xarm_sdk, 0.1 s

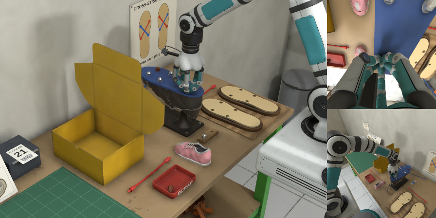R 577 -14 1007, 0 0 -100, -69 -73 0, 10, tips 0 -13 146, 13 -5 146, 7 11 146, -8 10 146, -11 -4 146. Base. Camera -311 1224 1906, 52 -65 -55, -77 -64 3
arm.set_servo_cartesian([577.0, -13.7, 1007.1, 179.9, 0.3, -43.4])
arm.set_gripper_position(53)
arm.move_thumb(0.0, -12.9, 145.6)
arm.move_index(13.2, -4.8, 146.4)
arm.move_middle(7.4, 11.2, 146.5)
arm.move_ring(-7.6, 9.9, 145.7)
arm.move_little(-11.4, -3.8, 146.2)
base.move(0.0, 0.0, 0.0)

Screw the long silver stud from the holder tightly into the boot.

arm.set_servo_cartesian([577.4, -14.2, 1008.2, 180.1, 0.1, -68.9])
arm.set_gripper_position(0)
arm.move_thumb(0.0, -2.1, 139.6)
arm.move_index(-4.8, 3.1, 134.5)
arm.move_middle(-0.6, -5.8, 135.5)
arm.move_ring(2.0, -2.4, 136.4)
arm.move_little(5.5, -0.8, 135.2)
base.move(0.1, 0.0, 0.0)
